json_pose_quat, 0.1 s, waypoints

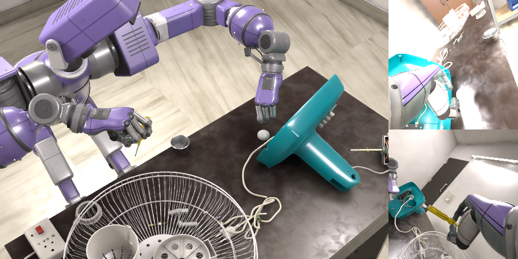R 519 -11 292, 48 39 -78, 52 60 61, 2, tips 18 34 106, 19 57 108, 6 45 63, -10 43 55. L 477 424 58, 12 6 -99, -57 82 -1, 12, tips 17 -27 106, 18 -65 107, 6 -44 74, -10 -40 66. Camera 1203 -369 1143, -55 40 -73, 61 79 -3
{"right": {"position": [0.519, -0.011, 0.292], "rotation": [0.162, 0.347, 0.878, 0.286], "gripper": 0.002, "thumb": [0.018, 0.034, 0.106], "index": [0.019, 0.057, 0.108], "middle": [0.006, 0.045, 0.063], "ring": [-0.010, 0.043, 0.055]}, "left": {"position": [0.477, 0.424, 0.058], "rotation": [0.066, -0.296, 0.953, 0.013], "gripper": 0.012, "thumb": [0.017, -0.027, 0.106], "index": [0.018, -0.065, 0.107], "middle": [0.006, -0.044, 0.074], "ring": [-0.010, -0.040, 0.066]}}

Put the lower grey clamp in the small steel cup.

{"right": {"position": [0.519, -0.011, 0.293], "rotation": [0.159, 0.346, 0.879, 0.286], "gripper": 0.001, "thumb": [0.019, 0.041, 0.103], "index": [0.021, 0.049, 0.104], "ring": [-0.010, 0.042, 0.056]}, "left": {"position": [0.483, 0.423, 0.053], "rotation": [0.064, -0.305, 0.950, 0.011], "gripper": 0.011, "thumb": [0.018, -0.029, 0.106], "index": [0.018, -0.066, 0.108], "middle": [0.007, -0.043, 0.074], "ring": [-0.010, -0.041, 0.065]}}
